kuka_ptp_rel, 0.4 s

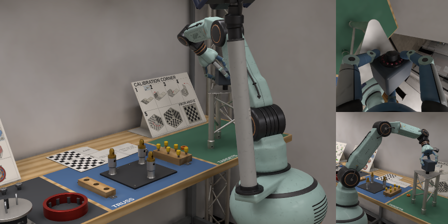R joints 27 24 71 -38 88 136, 389 -378 330, -41 -53 -74, -79 -20 58, 72, tips 0 -38 146, 25 15 147, -55 32 146. Torso joints 271. Base. Camera -768 1410 698, 62 -74 -25, -77 -64 -1

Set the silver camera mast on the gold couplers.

GRIP(54.6)
SET_thumb({thumb_x 0.0, thumb_y 13.9, thumb_z 0.1})
SET_index({index_x -3.5, index_y -2.0, index_z 0.2})
